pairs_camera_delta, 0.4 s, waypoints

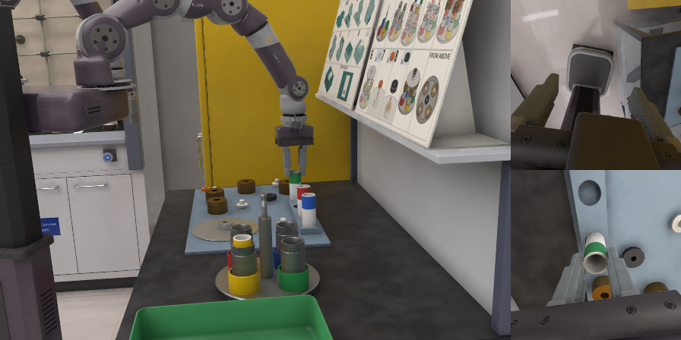R 106 2 1454, 3 97 23, -99 7 -14, 30. L -419 -153 1638, 4 97 23, 96 3 -29, 94. Base. Camera 442, -4 -97 -23

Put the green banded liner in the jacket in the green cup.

R: position x=-9 y=-63 z=-104 rotation rx=+0.1 ry=+0.1 rz=-0.1 grip=-10 | L: position x=+0 y=+0 z=+0 rotation rx=+0.1 ry=+0.0 rz=+0.0 | base forward=+0 left=+0 turn_left=+0.0
